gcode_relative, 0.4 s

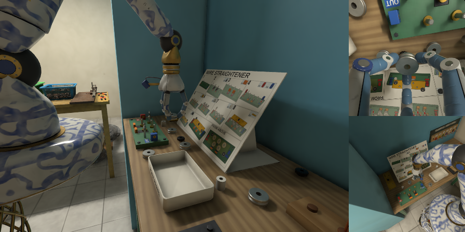R 468 80 105, 1 0 -100, 64 76 0, 34, tips 0 -24 146, 22 12 146, -22 13 146. Base. Camera 282 -484 280, 32 90 -29, 94 -33 1

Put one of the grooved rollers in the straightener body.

G91 G1 X0.0 Y0.0 Z0.0 A0.0 B0.0 C0.0 S18.8
M100 (base) -0.1 75.6 -0.2
